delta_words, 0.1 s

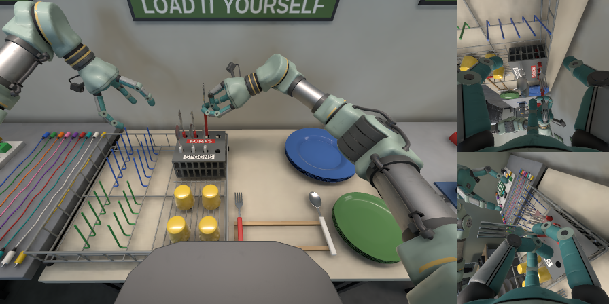R -74 340 524, -88 47 2, 47 88 0, 13, tips 0 24 110, 9 3 144, -9 3 144. L -277 321 486, 42 90 8, -42 11 90, 109, tips 0 63 146, 54 -31 147, -54 -31 146. Base. Head 0 46. Camera 1330, 0 72 69, 100 0 0

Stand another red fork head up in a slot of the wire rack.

R down 5 away 2 close 13i493499497m508498497 L open 1t500500500i500500500m500500500 B500500500
